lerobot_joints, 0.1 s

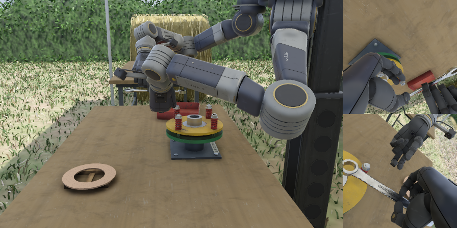R joints 32 70 -76 88 95 -71 -41, 462 -10 209, 0 6 -100, 0 100 6, 5, tips 18 33 106, 18 60 109, 7 45 63, -11 44 56, -22 42 51. L joints 64 55 -81 98 102 -78 117, 432 84 225, -3 -100 -2, 0 -2 100, 23, tips 15 -28 124, 21 -66 126, 4 -66 125, -8 -25 76, -18 -27 83. Torso joints 643. Base. Camera 411 994 424, -2 -96 -28, -100 2 -1
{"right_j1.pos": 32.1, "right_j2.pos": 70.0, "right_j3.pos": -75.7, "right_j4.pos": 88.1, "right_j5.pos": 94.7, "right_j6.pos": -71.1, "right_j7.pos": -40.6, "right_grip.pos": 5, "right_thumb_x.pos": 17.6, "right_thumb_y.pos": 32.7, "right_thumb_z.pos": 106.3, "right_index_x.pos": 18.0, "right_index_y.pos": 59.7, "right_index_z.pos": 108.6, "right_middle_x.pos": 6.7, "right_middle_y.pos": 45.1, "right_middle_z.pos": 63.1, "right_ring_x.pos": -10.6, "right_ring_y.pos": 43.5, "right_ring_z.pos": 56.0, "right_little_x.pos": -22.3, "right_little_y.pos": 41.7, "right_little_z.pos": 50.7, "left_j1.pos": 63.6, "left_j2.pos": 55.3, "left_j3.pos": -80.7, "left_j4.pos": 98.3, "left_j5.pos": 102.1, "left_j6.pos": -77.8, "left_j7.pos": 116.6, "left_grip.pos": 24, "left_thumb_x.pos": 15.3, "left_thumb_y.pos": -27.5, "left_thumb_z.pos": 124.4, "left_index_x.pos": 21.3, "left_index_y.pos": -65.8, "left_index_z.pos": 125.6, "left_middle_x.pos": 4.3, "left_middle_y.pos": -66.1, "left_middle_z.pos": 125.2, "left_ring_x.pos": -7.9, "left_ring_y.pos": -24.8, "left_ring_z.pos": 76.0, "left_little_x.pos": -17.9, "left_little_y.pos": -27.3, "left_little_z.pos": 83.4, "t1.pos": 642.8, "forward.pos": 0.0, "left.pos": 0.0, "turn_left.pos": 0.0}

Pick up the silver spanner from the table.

{"right_j1.pos": 30.7, "right_j2.pos": 70.2, "right_j3.pos": -75.9, "right_j4.pos": 88.0, "right_j5.pos": 93.9, "right_j6.pos": -69.8, "right_j7.pos": -39.3, "right_grip.pos": 0, "right_thumb_x.pos": 16.6, "right_thumb_y.pos": 37.7, "right_thumb_z.pos": 103.3, "right_index_x.pos": 20.0, "right_index_y.pos": 51.7, "right_index_z.pos": 103.6, "right_middle_x.pos": 6.7, "right_middle_y.pos": 45.1, "right_middle_z.pos": 63.1, "right_ring_x.pos": -10.8, "right_ring_y.pos": 43.7, "right_ring_z.pos": 55.8, "right_little_x.pos": -22.0, "right_little_y.pos": 41.7, "right_little_z.pos": 50.6, "left_j1.pos": 61.0, "left_j2.pos": 52.8, "left_j3.pos": -82.8, "left_j4.pos": 99.6, "left_j5.pos": 98.8, "left_j6.pos": -72.6, "left_j7.pos": 119.8, "left_grip.pos": 24, "left_thumb_x.pos": 15.5, "left_thumb_y.pos": -28.0, "left_thumb_z.pos": 124.1, "left_index_x.pos": 21.4, "left_index_y.pos": -66.6, "left_index_z.pos": 125.6, "left_middle_x.pos": 4.4, "left_middle_y.pos": -66.0, "left_middle_z.pos": 125.1, "left_ring_x.pos": -8.4, "left_ring_y.pos": -26.3, "left_ring_z.pos": 72.0, "left_little_x.pos": -15.4, "left_little_y.pos": -27.3, "left_little_z.pos": 79.4, "t1.pos": 642.7, "forward.pos": 0.0, "left.pos": -0.3, "turn_left.pos": 0.0}
